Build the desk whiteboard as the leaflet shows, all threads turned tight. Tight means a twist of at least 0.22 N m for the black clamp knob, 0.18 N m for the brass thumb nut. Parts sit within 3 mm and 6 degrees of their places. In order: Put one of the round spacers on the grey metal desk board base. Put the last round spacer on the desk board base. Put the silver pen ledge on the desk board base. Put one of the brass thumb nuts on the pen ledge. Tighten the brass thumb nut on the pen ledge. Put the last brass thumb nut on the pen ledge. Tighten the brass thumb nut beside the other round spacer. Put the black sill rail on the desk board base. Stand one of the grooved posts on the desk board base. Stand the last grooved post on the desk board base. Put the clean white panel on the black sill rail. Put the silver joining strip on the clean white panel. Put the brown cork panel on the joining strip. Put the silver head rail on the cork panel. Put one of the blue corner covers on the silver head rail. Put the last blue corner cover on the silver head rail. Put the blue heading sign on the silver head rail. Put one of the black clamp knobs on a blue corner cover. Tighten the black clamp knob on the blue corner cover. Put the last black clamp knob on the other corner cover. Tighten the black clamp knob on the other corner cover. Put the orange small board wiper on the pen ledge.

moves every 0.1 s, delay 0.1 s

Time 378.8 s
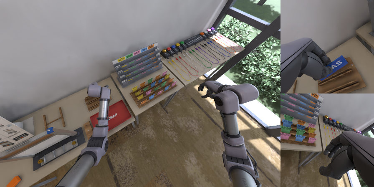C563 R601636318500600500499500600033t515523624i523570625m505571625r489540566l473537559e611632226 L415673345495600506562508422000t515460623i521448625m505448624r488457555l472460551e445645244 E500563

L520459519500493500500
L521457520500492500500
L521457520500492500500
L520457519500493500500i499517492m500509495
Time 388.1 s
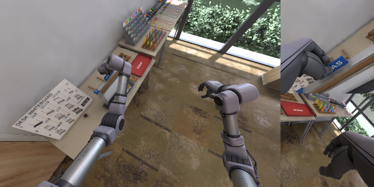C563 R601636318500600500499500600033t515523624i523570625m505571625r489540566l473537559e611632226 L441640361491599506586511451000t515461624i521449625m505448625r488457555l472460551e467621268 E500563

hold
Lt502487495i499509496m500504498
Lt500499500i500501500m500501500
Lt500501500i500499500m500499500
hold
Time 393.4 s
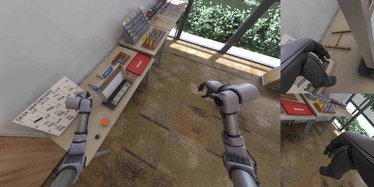C563 R601636318500600500499500600033t515523624i523570625m505571625r489540566l473537559e611632226 L394681326498600504537504407050t515486624i523421625m505421625r489460566l473462559e417648223 E500563

L490510493500504500500
L481519486499507499500
L474526481499511499500
L470530478499512499500
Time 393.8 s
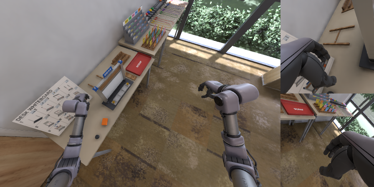C563 R601636318500600500499500600033t515523624i523570625m505571625r489540566l473537559e611632226 L388687322498600503529503404050t515486624i523421625m505421625r489460566l473462559e412647218 E500563

L469531478499512499500
L469531478499513500500
L471529479499512500500
L479521485499508499500
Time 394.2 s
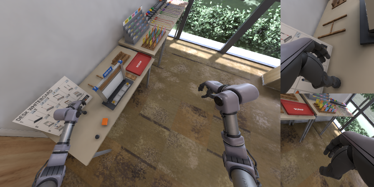C563 R601636318500600500499500600033t515523624i523570625m505571625r489540566l473537559e611632226 L375701312499600501510501401050t515486624i523421625m505421625r489460566l473462559e399642210 E500563

L487513491499505499500
L494506496
hold
hold
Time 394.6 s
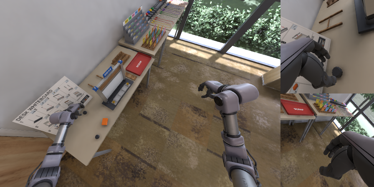C563 R601636318500600500499500600033t515523624i523570625m505571625r489540566l473537559e611632226 L369706308500600500504500400050t515486624i523421625m505421625r489460566l473462559e395639209 E500563

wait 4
L501500501
hold
hold
hold
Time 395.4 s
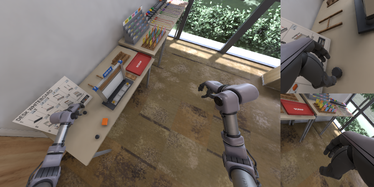C563 R601636318500600500499500600033t515523624i523570625m505571625r489540566l473537559e611632226 L370706309500600500504500400050t515486624i523421625m505421625r489460566l473462559e395639209 E500563

L500507500
L500516500
L500522500
L500523500
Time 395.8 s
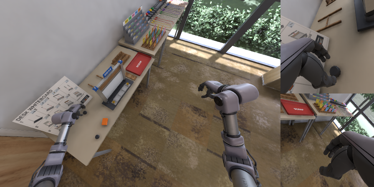C563 R601636318500600500499500600033t515523624i523570625m505571625r489540566l473537559e611632226 L370710309501600500504500400050t515486624i523421625m505421625r489460566l473462559e396640211 E500563

L500519500
L500514500
L500507500
hold
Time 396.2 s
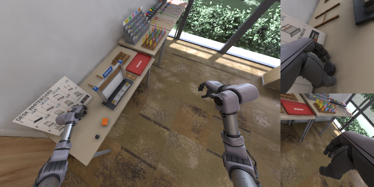C563 R601636318500600500499500600033t515523624i523570625m505571625r489540566l473537559e611632226 L370718309501600500504500400050t515486624i523421625m505421625r489460566l473462559e400642215 E500563

hold
Lt500496500i500503500m500503500
Lt500494500i500504500m500505500
Li500504500
Lt500496500i500504500m500505500
